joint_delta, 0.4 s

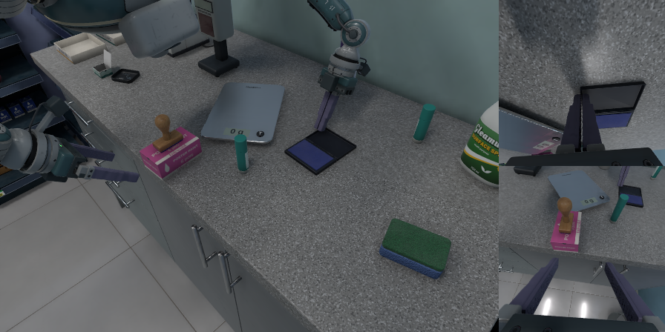R joints 39 100 -92 127 132 -29 76, 159 -204 114, 10 69 -72, 99 -15 0, 80. L joints 72 30 -122 38 -40 61 64, 386 224 21, -11 -37 -92, 96 -28 0, 2. Torso joints 799. Camera 673 -436 569, -45 56 -69, 81 58 -6

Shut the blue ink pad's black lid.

R500499499499500501499500 L644520399803226371829498
